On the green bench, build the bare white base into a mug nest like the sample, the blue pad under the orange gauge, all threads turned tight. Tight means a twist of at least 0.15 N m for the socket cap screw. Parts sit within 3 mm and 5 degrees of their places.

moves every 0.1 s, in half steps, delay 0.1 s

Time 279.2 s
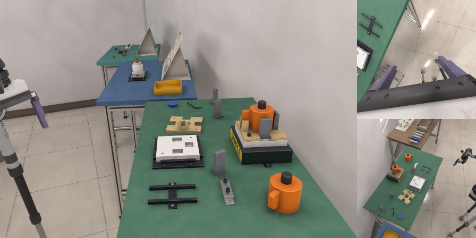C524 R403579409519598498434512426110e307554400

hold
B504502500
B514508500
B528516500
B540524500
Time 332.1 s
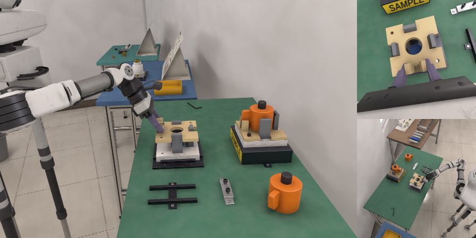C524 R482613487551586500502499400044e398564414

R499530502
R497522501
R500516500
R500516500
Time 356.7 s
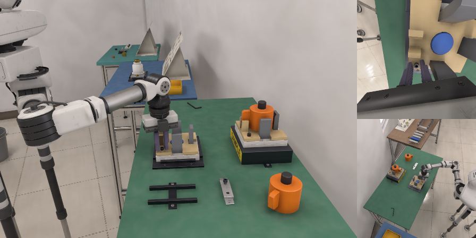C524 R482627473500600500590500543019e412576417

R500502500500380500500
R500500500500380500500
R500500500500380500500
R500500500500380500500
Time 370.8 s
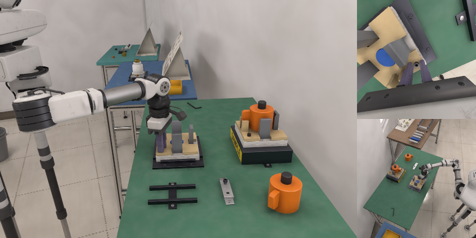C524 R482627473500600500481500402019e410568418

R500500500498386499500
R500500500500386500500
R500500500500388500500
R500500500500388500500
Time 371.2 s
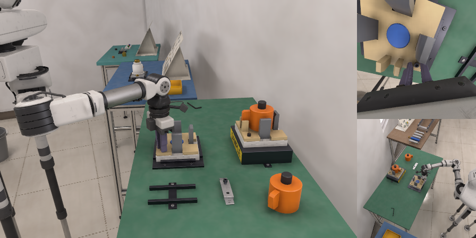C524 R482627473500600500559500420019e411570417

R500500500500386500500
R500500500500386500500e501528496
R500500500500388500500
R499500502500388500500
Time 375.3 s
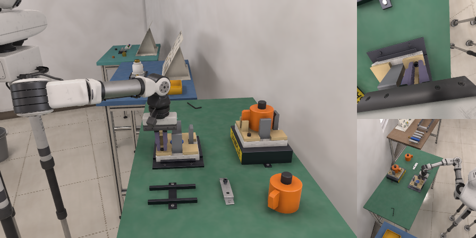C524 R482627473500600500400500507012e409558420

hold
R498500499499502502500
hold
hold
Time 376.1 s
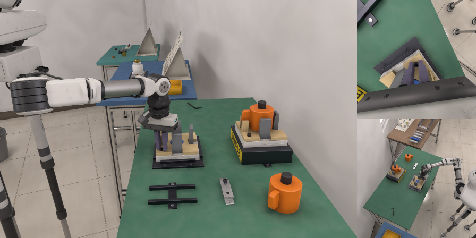C524 R482627473501600500408501540012e409557421

hold
hold
R498500499500512500500
R498500499500524500500
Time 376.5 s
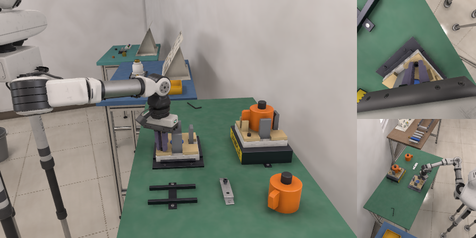C524 R482627473500600500411500545012e409557421

R498500499499528502500
R498500499499528502500
R497500501499528502500e499474510
R497500501500528500500e497422537
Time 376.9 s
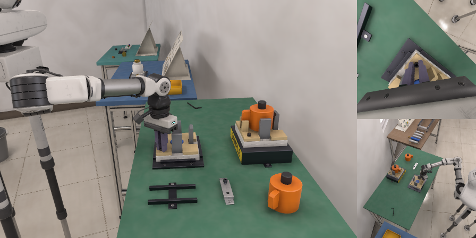C524 R482627473500600500420500560012e409555421

R498500499500520500500e495418541
hold
hold
hold
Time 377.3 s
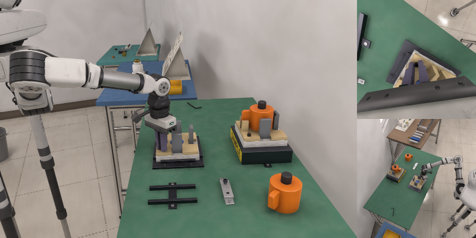C524 R482627473500600500430500571011e409543427

R497500501500500500510
R498500499499500502508
hold
hold
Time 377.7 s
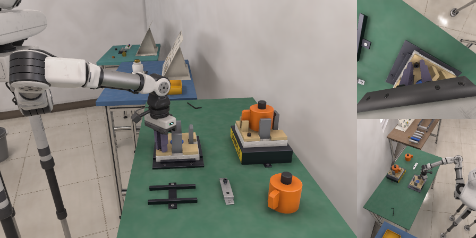C524 R482627473500600500430500571021e409543427

hold
hold
hold
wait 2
R502480501501498498500e494506494
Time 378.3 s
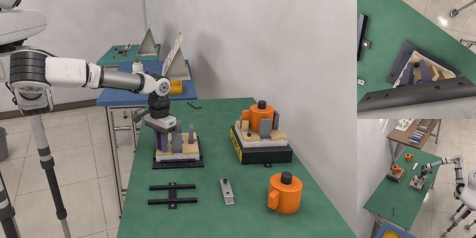C524 R482627473499600500430500571019e409543427

R502456501501492498500e490516486
R503430499500476500500e493534477
R506414496500458500500e500546475
R511404491500444500500e504530487
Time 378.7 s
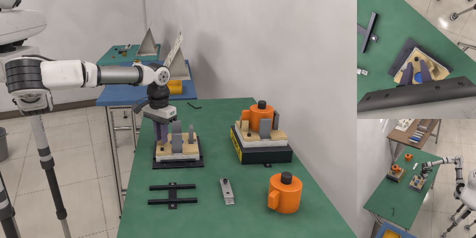C524 R482616473500600500422500562019e407546424

R515400486499436502503e508506501
R528404478499432502500
R543418465500432500500
R560448452500432500500
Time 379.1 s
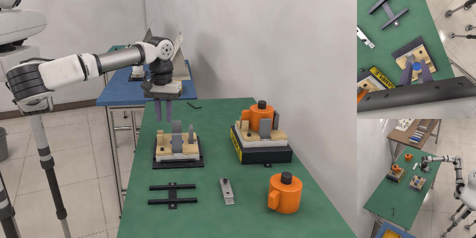C524 R487595470500600500402500521022e409550423

R573478442498432499500
R577512439498432499500
R576536440498432499503
R571554443498432499500
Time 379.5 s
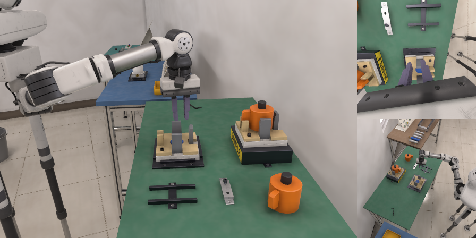C524 R501592458500600501404500472025e417553427

R568564444498432499500
R565570448498432499500
R562572451498432499500
R560576452498432499500
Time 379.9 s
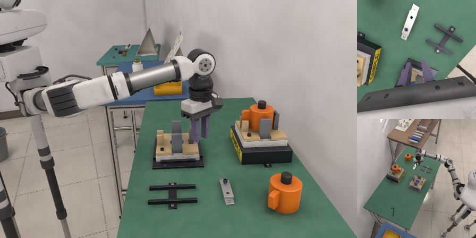C524 R515605447499600500429500430025e427563430

R557578453501432498500
R554578456501434498500
R548572461498440499500
R537558470496454499500
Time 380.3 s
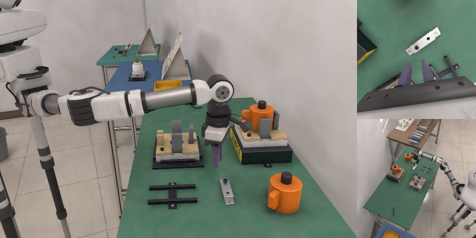C524 R527621437499600501470501405025e436572437

R525540481499468497500
R514520490499482497500
R506506496498494499500
hold
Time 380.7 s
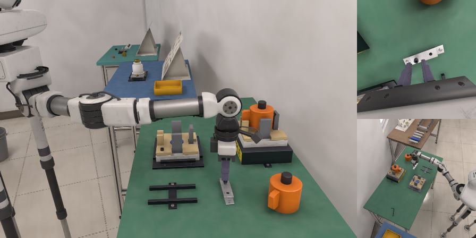C524 R532628434500600500489500401025e442577442

hold
hold
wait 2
R502508501
R501516503
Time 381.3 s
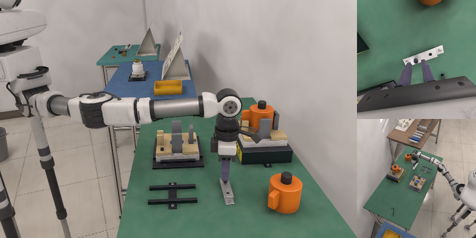C524 R532628434500600500489500401025e442577442

R501520503
R502518501
R500516500
R500514500
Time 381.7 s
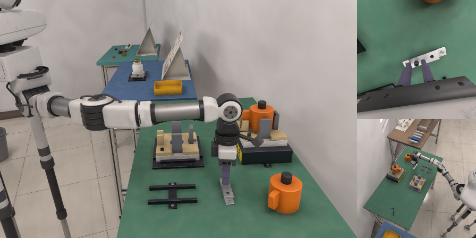C524 R532631434500600500489500401025e442579442

hold
hold
R500500500501500498475
hold
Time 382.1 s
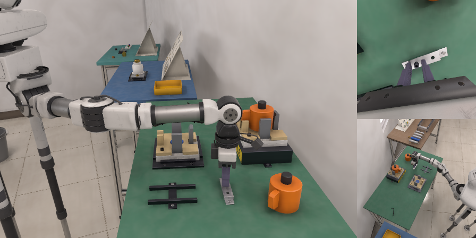C524 R532633434500600500489500401025e442580442

R500500500
hold
hold
hold
hold
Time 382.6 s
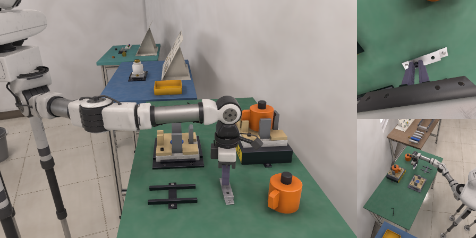C524 R532633434500600500489500401011e442580442

hold
R500478500
R499456504500494500500
R493442521500470500500
R487442540499442502500
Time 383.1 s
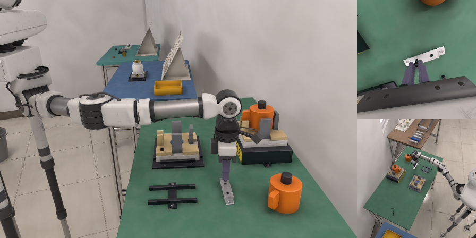C524 R532628434501600500490500400011e442578442

R484444549499422502500
R482448557502414501500
R480452561502410501500
R480456561501410503500
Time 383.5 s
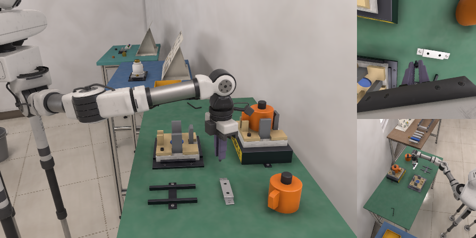C524 R528616446501600500548500412011e439572440

R480458563501410503500
R479460565502410501500
R478462567502410501500
R478464567500412500500
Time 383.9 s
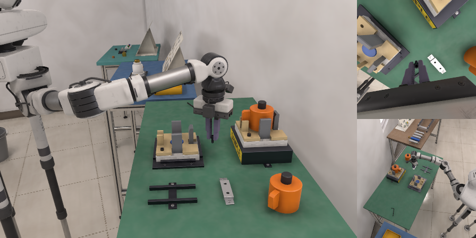C524 R524608457500600500588500453011e437567439

R477468570500412500500e504496506
R477472570502410501500
R477478572501410503500e503482511
R477482572499410502500e500474513
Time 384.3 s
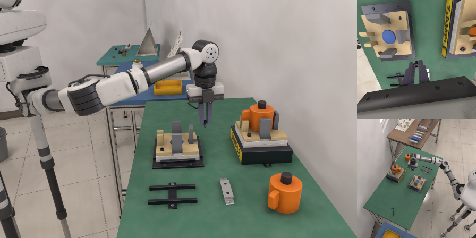C524 R519601474500600500597500525011e437566440

R476492574500410500500e506486513
R476502574502410501500
R477518570502410501500
R479532565500410500500
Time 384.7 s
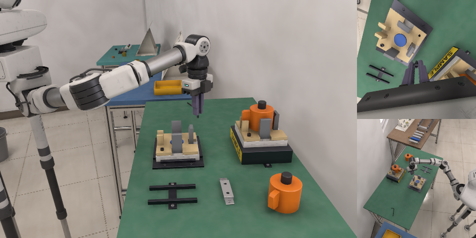C524 R514599487500600500568500574011e439563442

R483550553500410500500
R486562542500412500500
R491568529500414500500
R494568517500418500500
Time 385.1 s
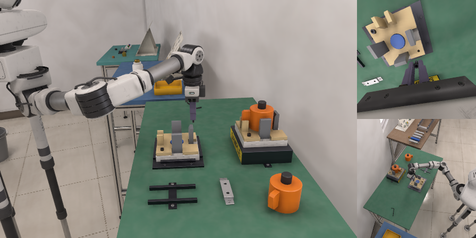C524 R510609499500600500509500600011e441569443

R498556508502436501500
R497538503500456500500
R499518502500478500500
R500506500500492500500
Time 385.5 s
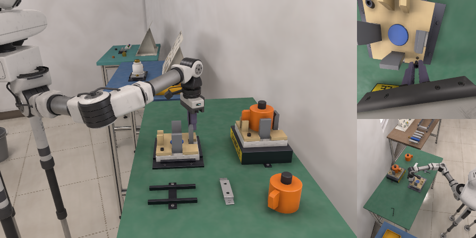C524 R510621501500600500462500593011e442576442

R500500500
hold
hold
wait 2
R498500499500492500500
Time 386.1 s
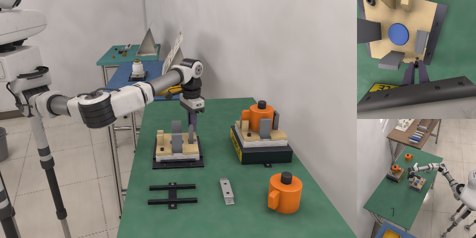C524 R510621501500600500459500591011e442576442

R496502501500484500500
R494502500500478500500
R493502502499476502500
R496502501499480502500
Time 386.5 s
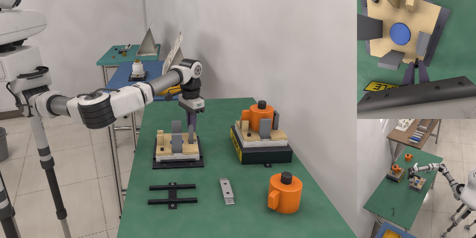C524 R509622501500600500452500588011e442577442

R497504501500488500500
R498508499500494500500
R498510499
R500512500
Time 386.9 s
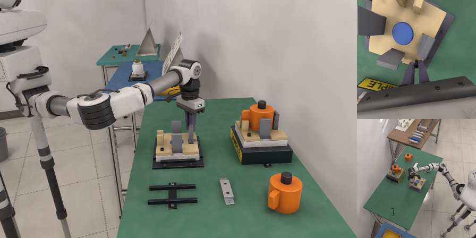C524 R508622502500600500442500581011e441577442

R500512500
R500514500
R500514500
R500510500
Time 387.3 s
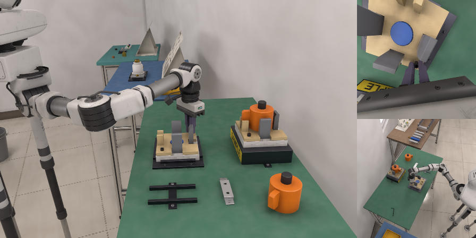C524 R508625501499600500441500581011e441579441

hold
hold
R500502500498546499500
R500502500498594499500
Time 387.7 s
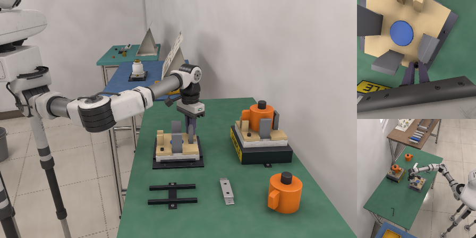C524 R508626501499600500444500583011e441579441

R500502500500616500500
R500502500500618500500
R500502500498618499500
R500502500500618500500
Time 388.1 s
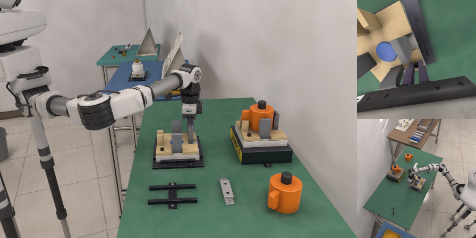C524 R508626501499600500512500599011e441577441

R500502500501618498500e500496500
R500502500498618499500
R500502500498616499500
R500502500500616500500
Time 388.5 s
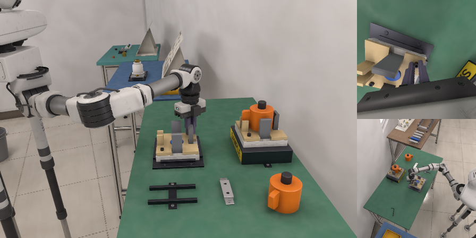C524 R508626501499600499589501546011e441576441

R500502500501618498500
R500502500499618497500
R500500500498618499500
R500500500500618500500
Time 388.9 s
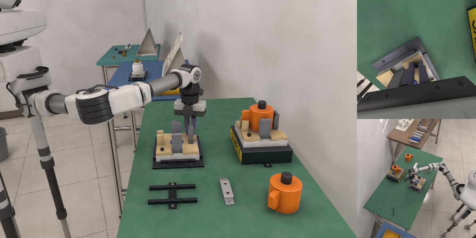C524 R508626501500600499593500464011e441574441

R500500500500618500500e498494499
R500500500500616500500
R500500500498616499500
R500500500498616499500
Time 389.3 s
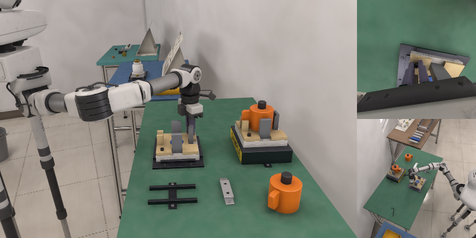C524 R508626501500600500534500406011e440572442

R500500500498618499500
R500500500498618499500
R500500500498618499500
R500500500498616499500
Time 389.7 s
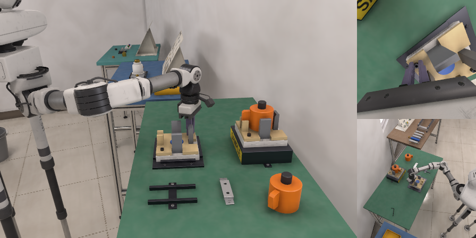C524 R508626501500600500452499413011e440568442

R500500500498616499500
R500500500498618499500
R500500500498618499500
R500500500498618499500
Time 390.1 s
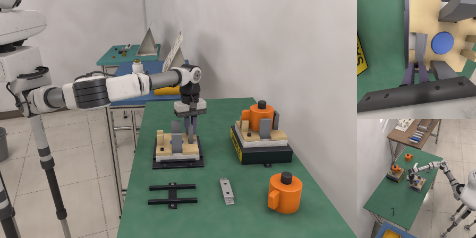C524 R508626502500600499405499469011e440564443

R498500499500616500500e497484503
R498500499501610498510
R498500499501570498507
R498500499500528500500
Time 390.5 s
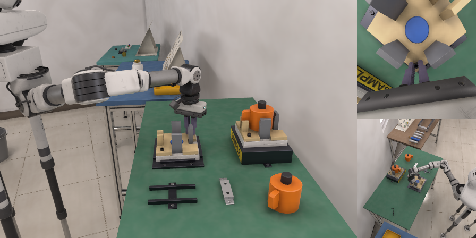C524 R508626502500600500417500555011e439560444

hold
hold
hold
hold
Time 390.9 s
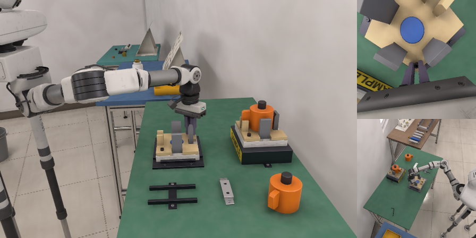C524 R508626502500600500420500560011e439559444

hold
hold
hold
R502500501500452500500
R502500501500404500500
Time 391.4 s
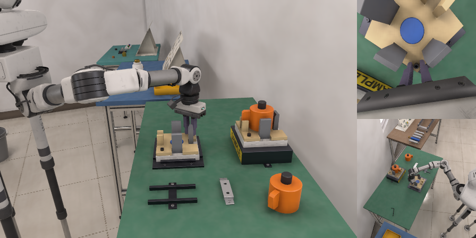C524 R508626501500600500418500557018e439559444

R500500500500382500500
R500500500500382500500
R500500500500382500500
R500500500500382500500
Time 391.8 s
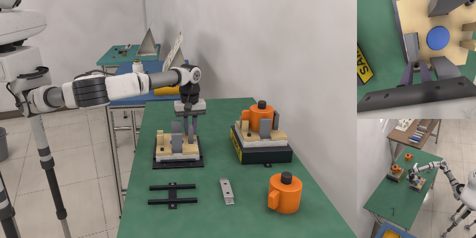C524 R508626502500600500403500477018e439563443

R500500500500382500500e504526495
R500500500499382502500
R500500500499382502500
R500500500500382500500
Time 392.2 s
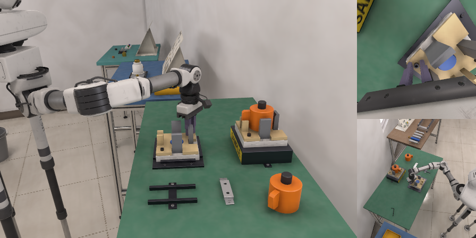C524 R508626501500600499445499417018e440568442

R500500500502382501500
R500500500500382500500
R500502500500382500500
R500500500500382500500
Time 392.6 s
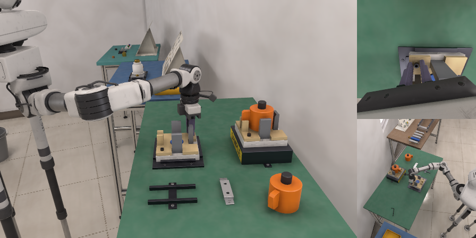C524 R508626501500600499537499407018e440571442

R500500500500382500500
R500500500500382500500
R500500500499382502500
R500500500499382502500
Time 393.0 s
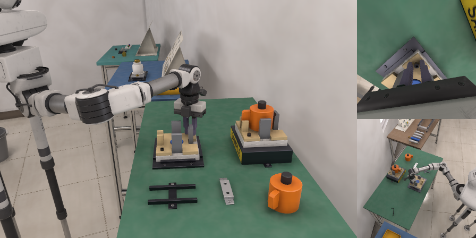C524 R508626501500600499590500457018e440573441

R499500502502382501500e503518499
R500500500502382501500
R500500500500382500500
R502500501500382500500
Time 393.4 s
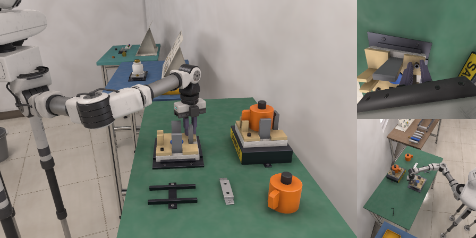C524 R508626501500600500586500550018e441576441

R500500500499382502500
R500500500499382502500
R500500500500382500500
R500500500500382500500
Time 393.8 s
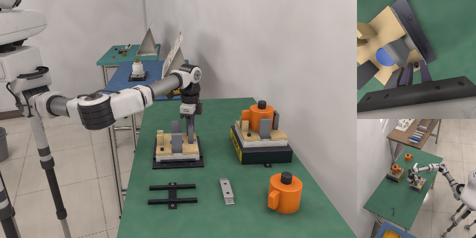C524 R508626501500600499529501596018e441577441

R500500500500382500500
R500500500500390500481e502512501
R500500500500430500500
R500500500500472500500
